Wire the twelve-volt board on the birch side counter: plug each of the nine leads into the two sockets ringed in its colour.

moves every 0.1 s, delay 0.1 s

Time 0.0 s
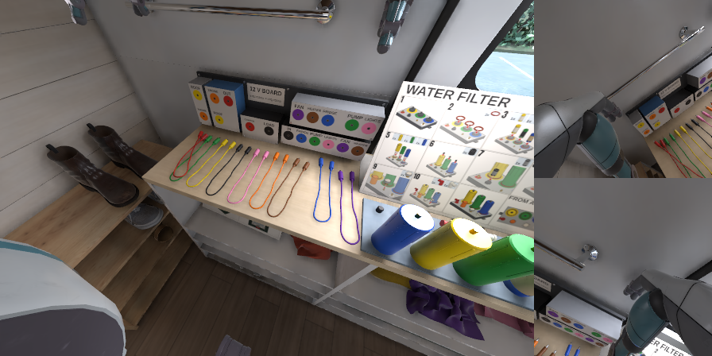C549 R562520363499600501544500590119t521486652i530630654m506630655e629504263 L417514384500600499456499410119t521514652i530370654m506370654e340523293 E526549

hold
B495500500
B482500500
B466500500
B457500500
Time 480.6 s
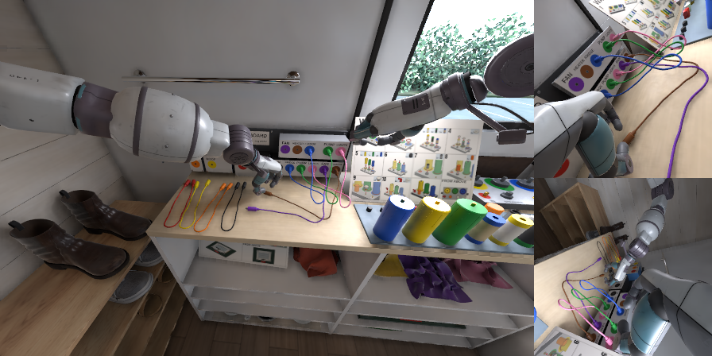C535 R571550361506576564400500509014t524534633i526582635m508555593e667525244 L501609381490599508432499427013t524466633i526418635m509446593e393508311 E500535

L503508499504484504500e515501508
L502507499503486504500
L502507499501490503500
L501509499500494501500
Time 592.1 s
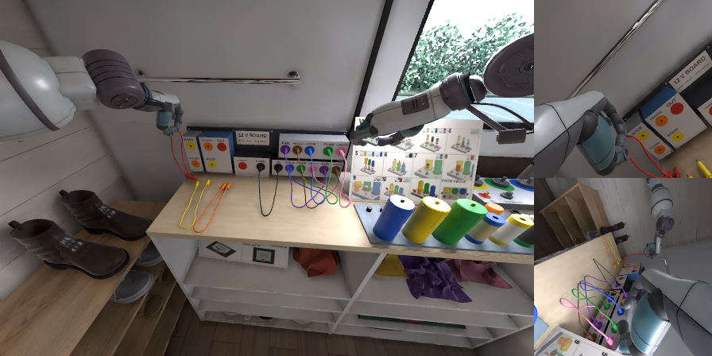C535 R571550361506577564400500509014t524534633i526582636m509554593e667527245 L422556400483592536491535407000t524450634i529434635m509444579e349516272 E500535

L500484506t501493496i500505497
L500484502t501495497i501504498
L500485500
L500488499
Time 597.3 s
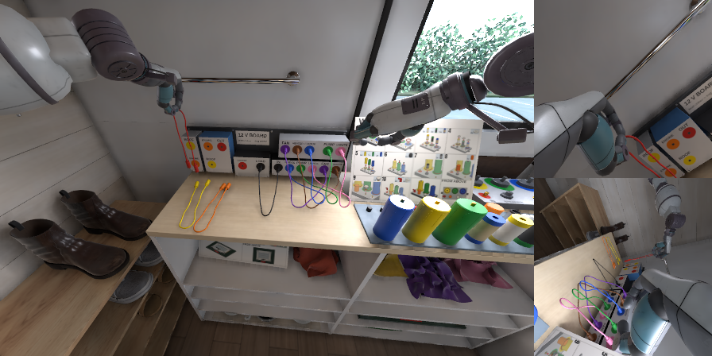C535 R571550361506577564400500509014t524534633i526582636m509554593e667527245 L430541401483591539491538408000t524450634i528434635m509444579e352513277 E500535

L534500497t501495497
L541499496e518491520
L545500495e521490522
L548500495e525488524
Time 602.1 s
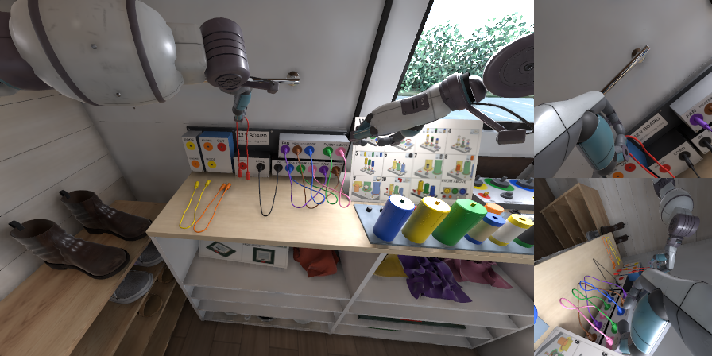C535 R571550361506577564400500509014t524534633i526582636m509554593e667527245 L480545396483591537491536407000t524450634i528434635m509444579e381504302 E500535

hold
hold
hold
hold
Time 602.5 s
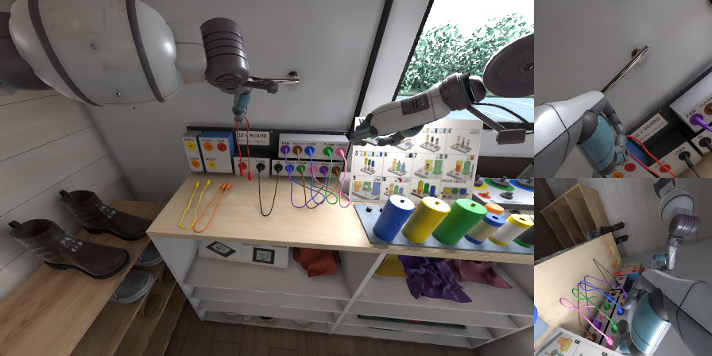C535 R571550361506577564400500509014t524534633i526582636m509554593e667527245 L480545396483591537491536407000t524450634i528434635m509444579e381504302 E500535

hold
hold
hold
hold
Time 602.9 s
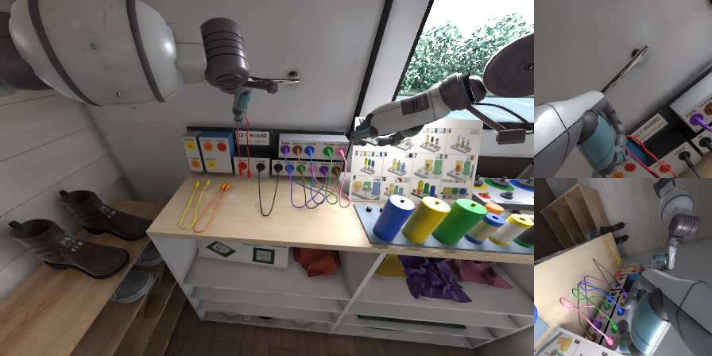C535 R571550361506577564400500509014t524534633i526582636m509554593e667527245 L480545396483591537491536407000t524450634i528434635m509444579e381504302 E500535

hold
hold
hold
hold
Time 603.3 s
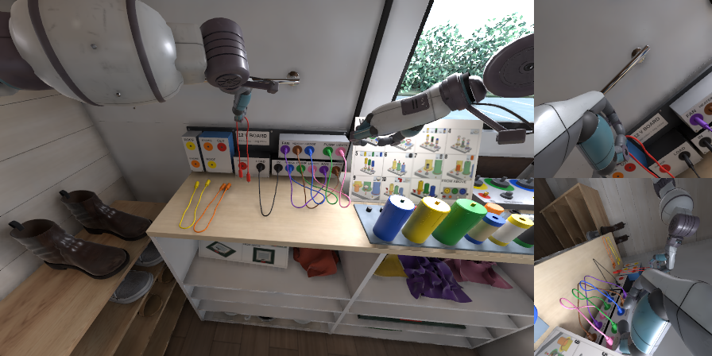C535 R571550361506577564400500509014t524534633i526582636m509554593e667527245 L480545396483591537491536407000t524450634i528434635m509444579e381504302 E500535

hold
L500501500
L501505501
L501511502501500500500
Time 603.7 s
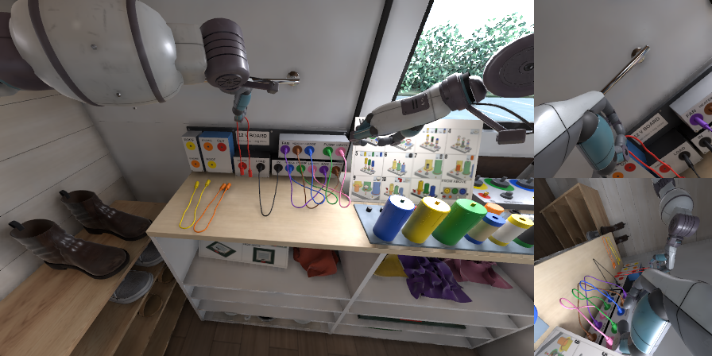C535 R571550361506577564400500509014t524534633i526582636m509554593e667527245 L480545396483591537491536407000t524450634i528434635m509444579e382504302 E500535

L501516503
L500518504502500500500
L500518501501500500500
L500519498499500500500
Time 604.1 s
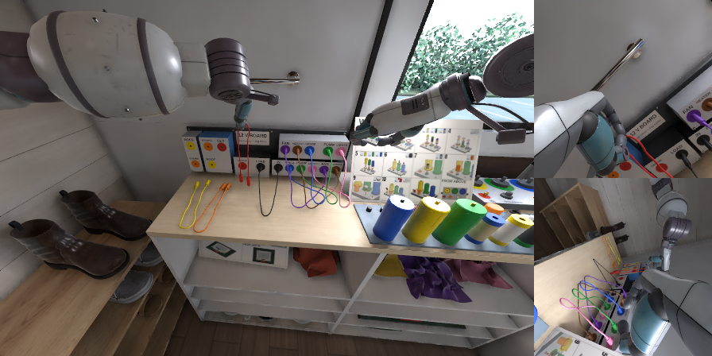C535 R571550361506577564400500509014t524534633i526582636m509554593e667527245 L481551397483590539491538408000t524450634i528434635m509444579e382507303 E500535

L500518492495500500500e499502500
L499519486492500501500
L499520478490500501500t501494497
L498522473490500501500t501495497
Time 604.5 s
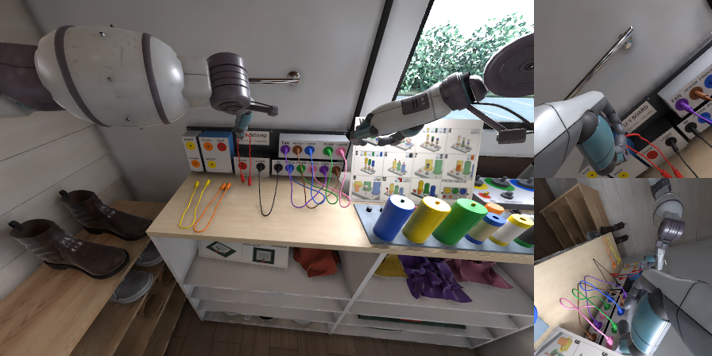C535 R571550361506577564400500509014t524534633i526582636m509554593e667527245 L480559393482593532491531405000t524450634i528434635m509444579e381509304 E500535

L497523468489500500500t501494497e494502496
L496524465488500501500t501493496i501505497e493500495
L496523463488500501500t501492496i501506497e492502495
L497524462488500501500t501491495i501507496e493504496
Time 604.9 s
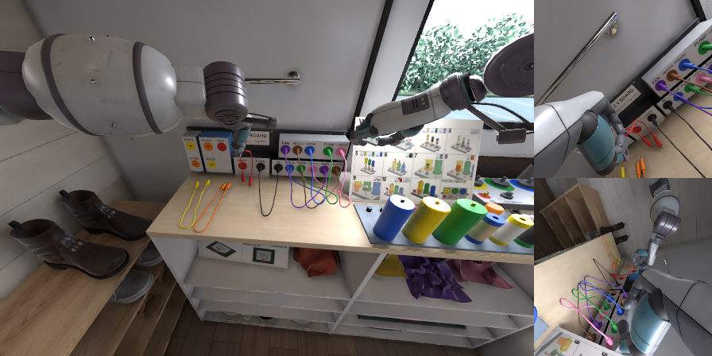C535 R571550361506577564400500509014t524534633i526582636m509554593e667527245 L479570377481597516491514401000t524450634i528434635m509444579e378511302 E500535

L497526463489500501500t502490495i502508496
L496528465491500501500t502489494i502509495
L496531468493500501500
L497533469495500500500t501491495i501508496e494511498
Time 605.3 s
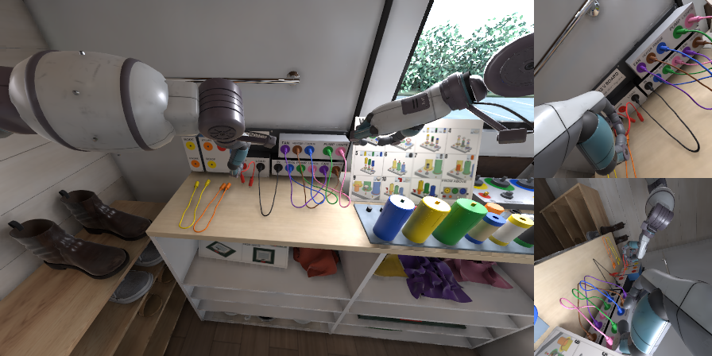C535 R571550361506577564400500509014t524534633i526582636m509554593e667527245 L477579363480598505491503400000t524450634i528434635m509444579e375513301 E500535

L497536471t501492495i501507496e494512498
L497537472t501495497i500504498e495515499
L497538473e495518500
L497536474e496519500
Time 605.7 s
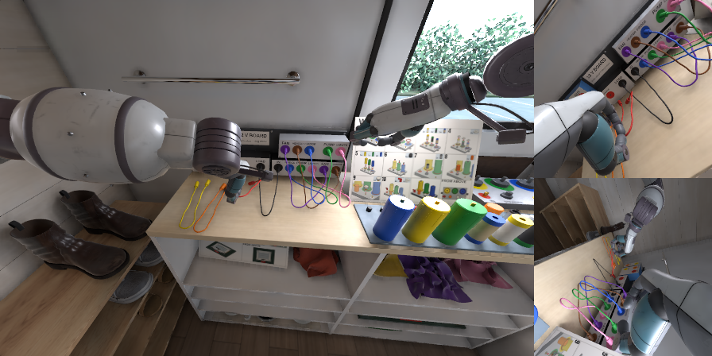C535 R571550361506577564400500509014t524534633i526582636m509554593e667528245 L476594351480598502491500400000t524450634i528434635m509444579e372519300 E500535

Re500502501 L497534476e497518501
L498530479e499515501
L498525482
L498523484
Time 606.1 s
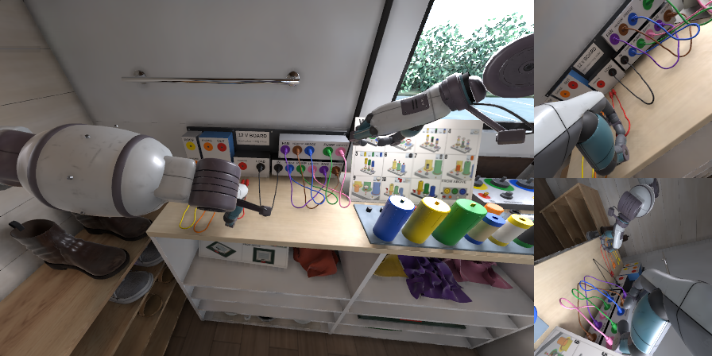C535 R571551361506577564400500509014t524534633i526582636m509554593e667527245 L475609341480598502490500400000t524450634i528434635m509444579e371528300 E500535

L498517488
L499511493t501495497
L500505497t501500498i500499499m500501503
Lt500510499i498489500m500500507
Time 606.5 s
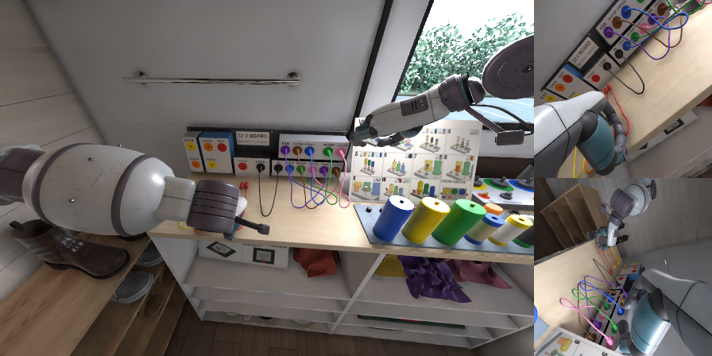C535 R571551361506577564400500509014t524534633i526582636m509554593e667527245 L474614338480598502490500400000t524450634i528434635m509444579e370531300 E500535

Lt500516499i498483500m500503511
L500500500t500516501i498485501m500501510
Lt500510500m499500507
Lt500504500
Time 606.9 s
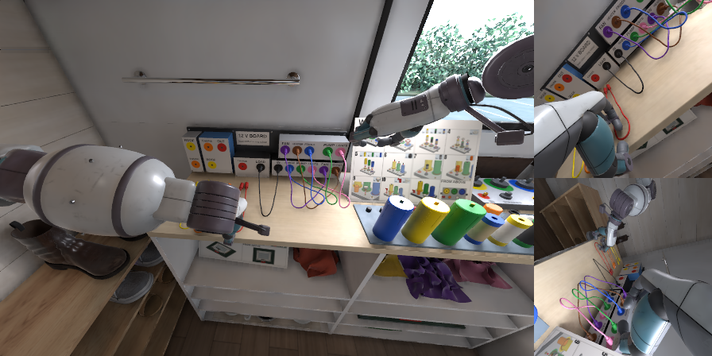C535 R571551361506577564400500509014t524534633i526582636m509554593e667527245 L474614338480598502490500400015t524467633i526417635m509446591e370532300 E500535

Li500499500
L500499500m500500501
L500495500
L500490500
L500485500
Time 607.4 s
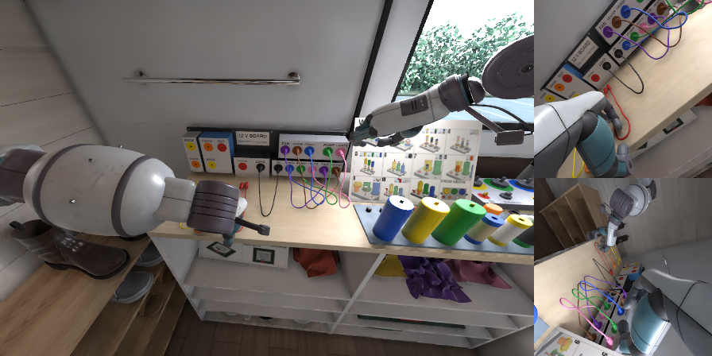C535 R571551361506577564400500509014t524534633i526582636m509554593e667527245 L474614338480598502491500400017t524468633i526416635m508446593e370531300 E500535

L500483500e500486498
L500482500e501485498
L500483500e501489498
L500487500
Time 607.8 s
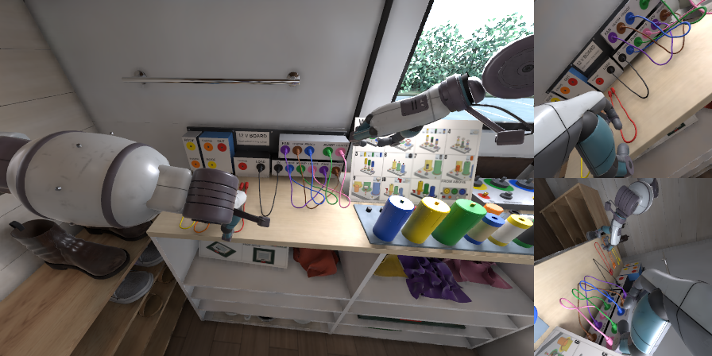C535 R571551361506577564400500509014t524534633i526582636m509554593e667527245 L474607338480598502491500400017t524468633i526416635m508446593e370527299 E500535

L500492500
L500495500
hold
hold
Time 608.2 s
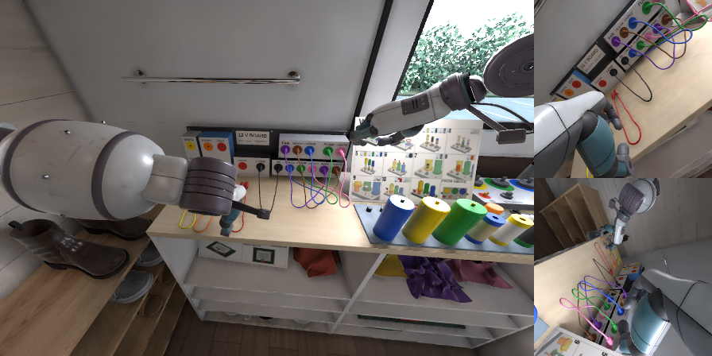C535 R571550361506577564400500509014t524534633i526582636m509554593e667527245 L474603337480598502491500400017t524468633i526416635m508446593e369524298 E500535

hold
L496500506t500503500i499496500
L491500512499499500500t500507500i499493500
L484500520498498500500t500510504i498490503
L479500526497497500500t496511510i497490509
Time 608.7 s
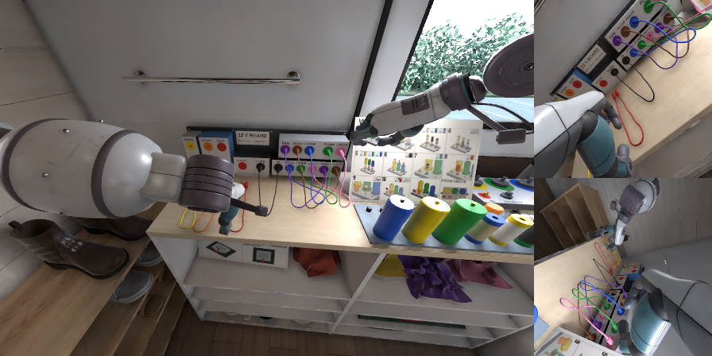C535 R571550361506577564400500509014t524534633i526582636m509554593e667527245 L473602340480598501491500400021t524471633i525412635m508446593e368525297 E500535

L474500532496496500500t497510514i498493512e490497490
L472499536496496501500t498509514i498491515
L470498539496496500500t500509510
L470498539496496500500t502506505i500494505
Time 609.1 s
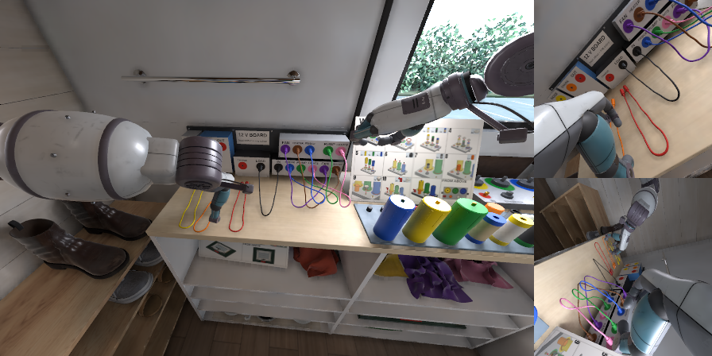C535 R571550361506577564400500509014t524534633i526582636m509554593e667527245 L463602352479598495496494400041t521484648i522400649m508446593e364524293 E500535

L470500539496496500500t502503502e496500496
L470500538497497500500t502501501e499498498
L470499538497497500500
L471499537497496500500t498500500
